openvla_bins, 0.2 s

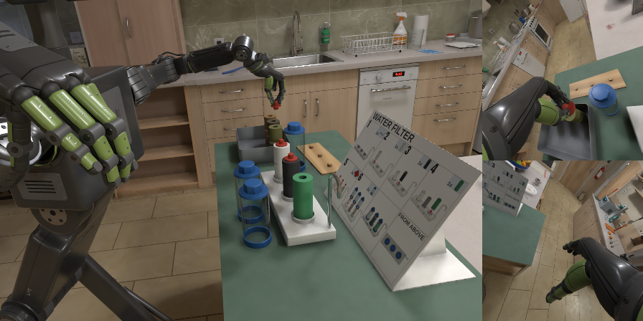R -167 2 343, 8 90 42, 98 0 -21, 96, tips 15 -12 123, 21 106 124, 4 106 125, -13 107 122, -28 104 102. L 123 -217 1264, 10 90 41, -86 29 -43, 7, tips 15 -36 124, 24 -58 125, 6 -57 125, -10 -41 56, -22 -41 51. Base. Camera 595, -9 -90 -42

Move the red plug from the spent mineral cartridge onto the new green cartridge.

128 128 128 128 128 128 255 128 128 128 128 128 128 128 128 128 128 128 128 128 128 128 130 140 102 129 140 134 0 128 128 128 128 128 128 128 128 128 128 127 128 128 128 128 128 128 128
